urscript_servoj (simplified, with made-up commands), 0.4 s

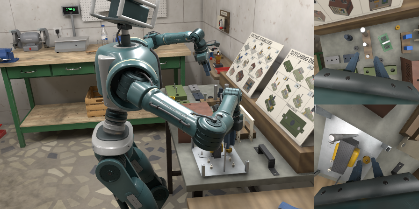R joints 67 43 -77 110 -107 93 -67, 418 -163 900, 0 0 -100, 75 66 0, 28. L joints 95 74 -83 119 -101 89 23, 444 349 1056, 33 10 -94, -32 -92 -21, 44. Torso joints 416. Base. Camera 86 -1201 1524, 4 92 -38, 100 -6 -4
right: servoj([1.1618, 0.7511, -1.3410, 1.9194, -1.8656, 1.6176, -1.1703])
right: rq_move(189)
left: servoj([1.6495, 1.2984, -1.4513, 2.0684, -1.7618, 1.5614, 0.3938])
left: rq_move(154)
set_torso([0.416])
set_base([0.000, 0.000, 0.0000])

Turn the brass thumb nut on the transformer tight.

right: servoj([1.1963, 0.7542, -1.4293, 1.9060, -1.8645, 1.5490, -2.0679])
